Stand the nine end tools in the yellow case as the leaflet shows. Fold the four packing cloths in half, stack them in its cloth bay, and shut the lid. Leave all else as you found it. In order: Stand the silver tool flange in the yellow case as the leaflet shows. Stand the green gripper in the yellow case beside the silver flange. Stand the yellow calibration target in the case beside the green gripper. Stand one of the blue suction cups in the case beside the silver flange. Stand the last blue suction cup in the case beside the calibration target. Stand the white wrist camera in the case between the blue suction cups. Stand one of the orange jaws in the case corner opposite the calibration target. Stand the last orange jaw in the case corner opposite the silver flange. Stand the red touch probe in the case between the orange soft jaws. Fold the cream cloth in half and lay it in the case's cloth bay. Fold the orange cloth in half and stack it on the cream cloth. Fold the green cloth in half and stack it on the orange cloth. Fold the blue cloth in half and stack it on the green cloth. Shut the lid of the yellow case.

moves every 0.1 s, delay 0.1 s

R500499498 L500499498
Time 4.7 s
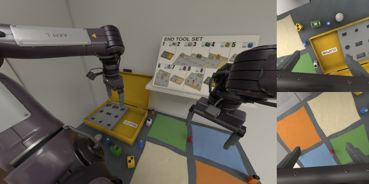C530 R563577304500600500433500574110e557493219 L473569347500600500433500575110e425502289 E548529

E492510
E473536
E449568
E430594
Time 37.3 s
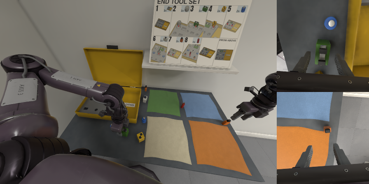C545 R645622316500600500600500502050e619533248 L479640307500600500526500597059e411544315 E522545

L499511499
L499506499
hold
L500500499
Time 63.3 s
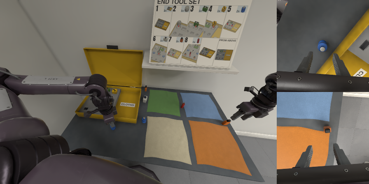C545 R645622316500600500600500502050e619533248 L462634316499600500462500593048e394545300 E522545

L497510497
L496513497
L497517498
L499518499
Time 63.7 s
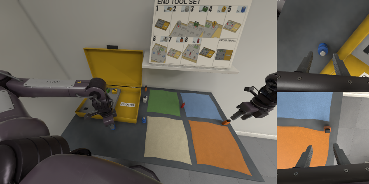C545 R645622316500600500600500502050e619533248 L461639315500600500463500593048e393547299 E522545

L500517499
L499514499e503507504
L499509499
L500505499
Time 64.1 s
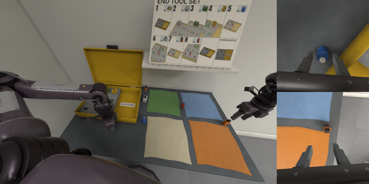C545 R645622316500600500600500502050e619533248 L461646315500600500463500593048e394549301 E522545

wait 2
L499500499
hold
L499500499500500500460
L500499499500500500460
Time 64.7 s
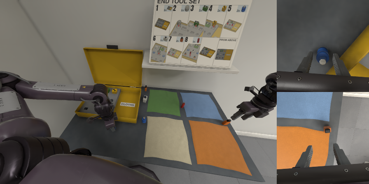C545 R645622316500600500600500502050e619533248 L461647315500600500463500593048e394550301 E522545

L500499499500500500460
hold
hold
L500499499500500500460
hold
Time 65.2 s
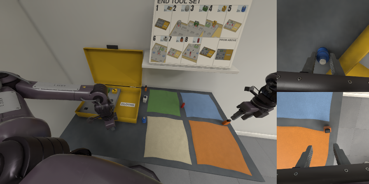C545 R645622316500600500600500502050e619533248 L461647315500600500463500593029e394550301 E522545

hold
hold
hold
L499500499
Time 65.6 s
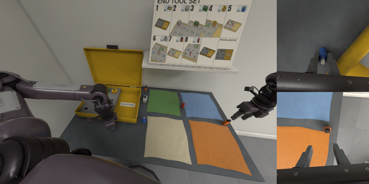C545 R645622316500600500600500502050e619533248 L461647315500600500463500593019e394550301 E522545

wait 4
L499500499500500500509
hold
hold
hold
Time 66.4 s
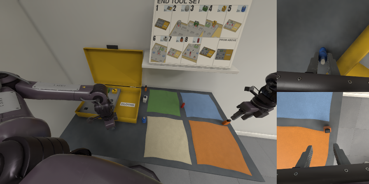C545 R645622316500600500600500502050e619533248 L461647315500600500463500593019e394550301 E522545

L500500499500500500509
L500500499500500500509
hold
L499500499500500500509
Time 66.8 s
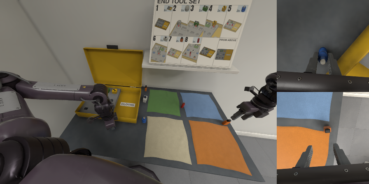C545 R645622316500600500600500502050e619533248 L461647315500600500463500593023e394550301 E522545

hold
L499496499
L499491499
L500483500500500500509
L500475500
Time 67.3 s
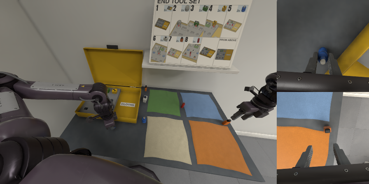C545 R645622316500600500600500502050e619533247 L461644315500600500463500593024e394549300 E522545

L500470503
L499468510
L496472520
L494481529
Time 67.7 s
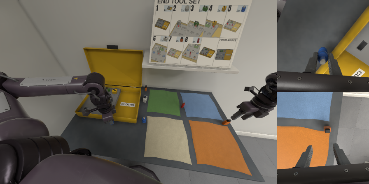C545 R645622316500600500600500502050e619533248 L461631319500600500463500593025e392548298 E522545

L490489534
L484495534
L479499533
L476500531e501496500
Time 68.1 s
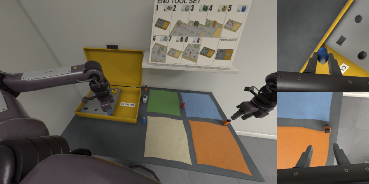C545 R645622316500600500600500502050e619533247 L455627333500600499463501593025e392547298 E522545

L474499529
L473499528
L472500526
L471499526
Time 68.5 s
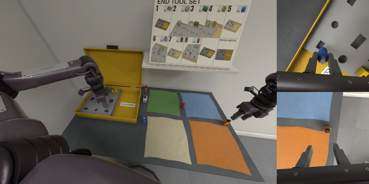C545 R645622316500600500600500502050e619533247 L444628347500600499463501593025e391547297 E522545

L470499525
L470499524
L469500523
L469501523e505495506
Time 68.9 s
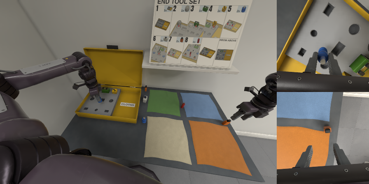C545 R645622316500600500600500502050e619533247 L430628358500600499463501593025e391547297 E522545

L469502521e506494507
L468503520
L470505517
L474505513
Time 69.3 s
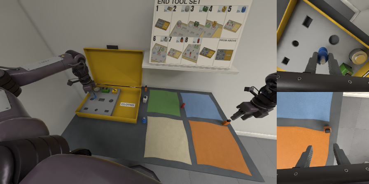C545 R645622316500600500600500502050e619533247 L416630368501600499463501593025e393546299 E522545

L481504509
L487502505
L493500502
L498499500
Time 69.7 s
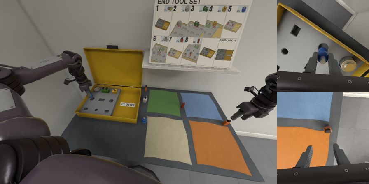C545 R645622316500600500600500502050e619533247 L408631372500600500463500593025e395546301 E522545

L500499499
hold
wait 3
L502498498
hold
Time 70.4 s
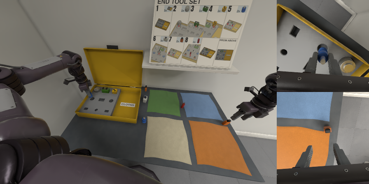C545 R645622316500600500600500502050e619533247 L408632372500600500463500593025e395546301 E522545

hold
L500499498
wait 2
L500500499
L500502499500499500500
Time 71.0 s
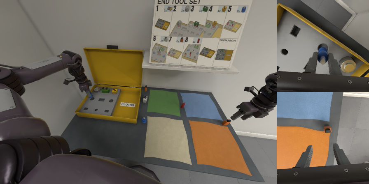C545 R645622316500600500600500502050e619533247 L408632372500600500463500593025e395546301 E522545

L500504499
L501506500
L501508500
L500509499
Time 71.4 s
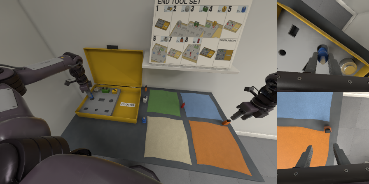C545 R645622316500600500600500502050e619533247 L408634372500600500462500593025e395547301 E522545

L500509498
L500509499
L500509498
L501509499
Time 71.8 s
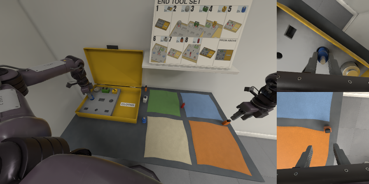C545 R645622316500600500600500502050e619533247 L408639372500600500462500593025e396548302 E522545

L500508499
L500506499
L500504498
L500502498
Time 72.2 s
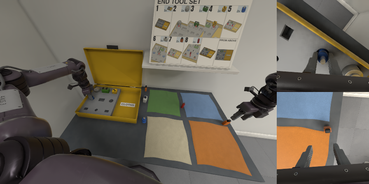C545 R645622316500600500600500502050e619533247 L408642372500600500463500593025e396549303 E522545

hold
hold
hold
L501498499501500501523
hold
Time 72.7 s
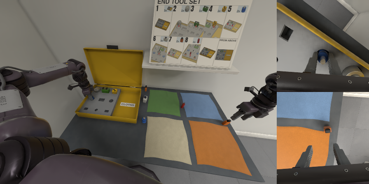C545 R645622316500600500600500502050e619533247 L408643372500600500462500593025e396549303 E522545

L500499499500500500500
hold
hold
hold
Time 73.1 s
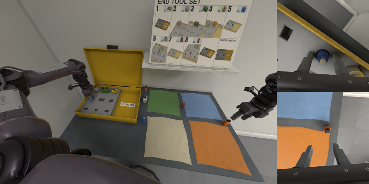C545 R645622316500600500600500502050e619533247 L408643372500600500463500593048e396549303 E522545

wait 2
L501492498
L501485498
L500477498
L502472498
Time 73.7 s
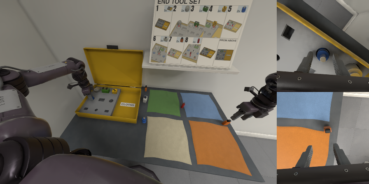C545 R645622316500600500600500502050e619533247 L408640372500600500462500593048e396548302 E522545

L512473494500501500500
L524477488500502500500
L532484485500503500500
L536490484500504500500
